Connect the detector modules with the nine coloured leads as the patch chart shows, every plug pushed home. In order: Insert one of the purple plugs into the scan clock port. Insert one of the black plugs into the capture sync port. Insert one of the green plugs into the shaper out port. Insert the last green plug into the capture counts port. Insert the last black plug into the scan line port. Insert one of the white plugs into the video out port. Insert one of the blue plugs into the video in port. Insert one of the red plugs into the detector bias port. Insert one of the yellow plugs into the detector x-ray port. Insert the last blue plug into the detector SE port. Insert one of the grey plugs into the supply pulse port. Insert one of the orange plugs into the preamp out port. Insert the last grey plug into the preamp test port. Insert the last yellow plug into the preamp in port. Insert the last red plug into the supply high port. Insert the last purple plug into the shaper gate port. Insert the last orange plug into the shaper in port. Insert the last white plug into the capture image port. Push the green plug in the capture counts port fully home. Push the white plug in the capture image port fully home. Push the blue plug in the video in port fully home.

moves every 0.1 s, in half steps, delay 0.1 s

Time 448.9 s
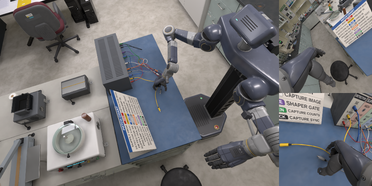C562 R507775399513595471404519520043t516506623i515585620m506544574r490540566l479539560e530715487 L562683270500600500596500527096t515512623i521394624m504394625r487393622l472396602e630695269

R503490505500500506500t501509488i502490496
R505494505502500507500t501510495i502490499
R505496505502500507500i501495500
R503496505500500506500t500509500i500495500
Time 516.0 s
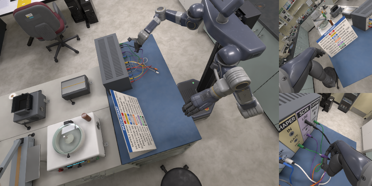C562 R457761491481595474472521594000t518535606i519555608m506545562r490543555l478542550e517714545 L546683325500600500596500526096t515512623i521394624m504394625r487393622l472396602e614695324

R470504502
R489502501i503485490
R500500500t502512493i502489493
Rt501507496i501493496
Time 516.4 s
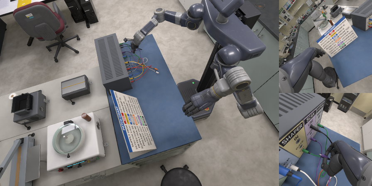C562 R451762491481594474473521594000t518535606i519556608m506545562r490543555l478542550e514714542 L546683325500600500596500526096t515512623i521394624m504394625r487393622l472396602e614695324

hold
hold
Rt502508496
hold
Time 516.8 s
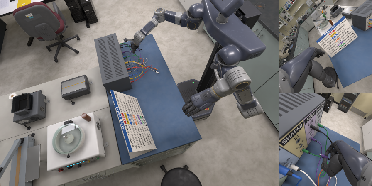C562 R451762491480594474473521594001t519535606i519556608m506545562r490543555l478542550e514714542 L546683325500600500596500526096t515512623i521394624m504394625r487393622l472396602e614695324

R492500500
R477500494501500498500
R463502490
R452502485501498498500e475488462
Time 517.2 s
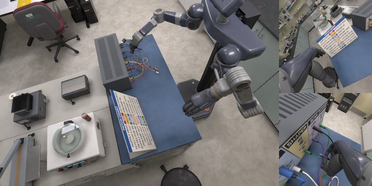C562 R447762490481595474473521594001t520535606i519556608m506545562r490543555l478542550e513714540 L546683325500600500596500526096t515512623i521394624m504394625r487393622l472396602e614695324

R454500485
R467500491t500509496m500500501
R483498495500500500500t500508497
R494498500
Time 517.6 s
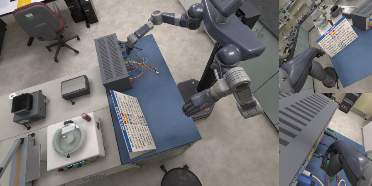C562 R438763487483595474473521594001t519535606i519556608m506545562r490543555l478542550e509712533 L546683324500600500596500526096t515512623i521394624m504394625r487393622l472396602e614695324

hold
hold
hold
R494498498499498502500
R487498496499494504500
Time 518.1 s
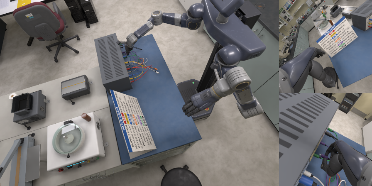C562 R438763487483595474473521594001t519535606i519556608m506545563r490543555l478542550e508712532 L546683325500600500596500526096t515512623i521394624m504394625r487393622l472396602e614695324

R485498496499496504500
R488498497
R490498497
R492498498
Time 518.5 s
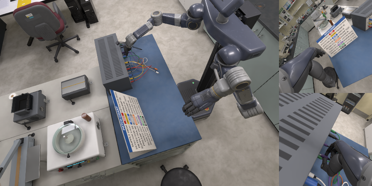C562 R435763486482595473470521593001t519535606i519556608m506545563r490543555l478542550e508712530 L546683325500600500596500526096t515512623i521394624m504394625r487393622l472396602e614695324

R493498496
R491498495
R491498493t502510495i502491494
R490498491t502511494i502489493
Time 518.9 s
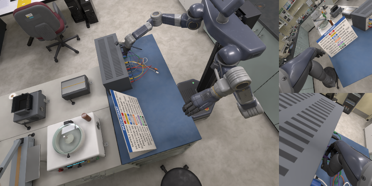C562 R433763486482595473470521593001t518535606i518556608m506545563r490543555l478542550e507712528 L546683325500600500596500526096t515512623i521394624m504394625r487393622l472396602e614695324

R488500491t503513493i503487492
R488500491t502514493i503486491
R486500492t503515492i504484490
R484498491t504516492i504483489
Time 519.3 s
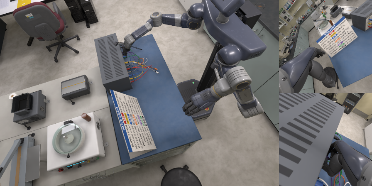C562 R432762485482595473471521593000t518536605i519556608m506545563r490543555l478542550e506712527 L546682325500600500596500526096t515512623i521394624m504394625r487393622l472396602e614695324

hold
Rt503516491
hold
hold
R502498499
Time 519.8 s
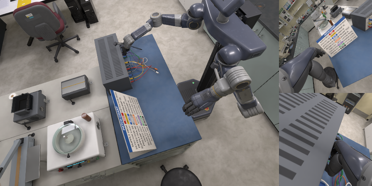C562 R431763485482595473471521593000t517536605i519556608m506545563r490543555l478542550e506712526 L546682325500600500596500526096t515512623i521394624m504394625r487393622l472396602e613695324

R511498505e506494516
R511498505
hold
R508498502t501515492i503485491
